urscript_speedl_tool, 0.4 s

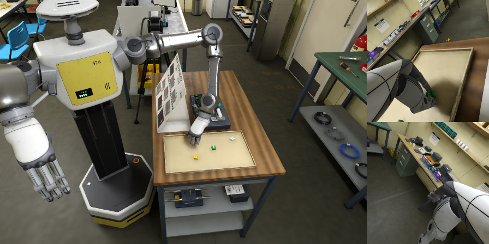R -300 476 312, 0 100 0, 57 0 -82, 104, tips 9 -10 133, 25 112 135, 7 113 135, -11 113 131. L 81 877 776, 0 100 0, 50 0 87, 7, tips 16 -33 134, 17 -64 136, 7 -47 80, -11 -43 71. Base. Camera 899, 2 69 73, 100 -3 0

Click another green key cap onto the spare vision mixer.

speedl(in_tool([0.000, 0.000, 0.000, 0.00, 0.00, 0.00]), a=5) # right
rq_move(0) # right
set_thumb([0.000, 0.000, 0.000]) # right
set_index([0.000, 0.000, 0.000]) # right
set_middle([0.000, 0.000, 0.000]) # right
set_ring([0.000, 0.000, 0.000]) # right
speedl(in_tool([0.006, 0.013, -0.051, 0.00, 0.00, 0.00]), a=5) # left
rq_move(255) # left
set_thumb([0.006, -0.047, -0.028]) # left
set_index([0.010, 0.043, -0.030]) # left
set_middle([0.000, -0.001, -0.007]) # left
set_ring([0.000, 0.000, -0.009]) # left
set_base([0.000, 0.000, 0.000])
